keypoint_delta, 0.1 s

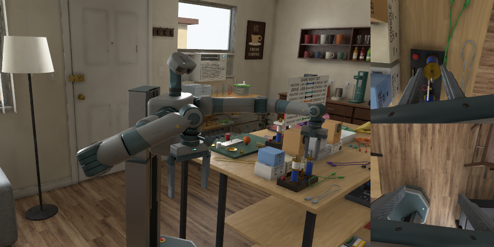R 26 479 981, 0 100 0, -82 0 -57, 128. L 704 567 1599, 0 100 1, 80 1 -60, 41. Base. Camera 712, 1 24 97, 100 -3 0

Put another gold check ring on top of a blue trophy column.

R500500500500500500500500500 L499523501495500504508500494 B500500500
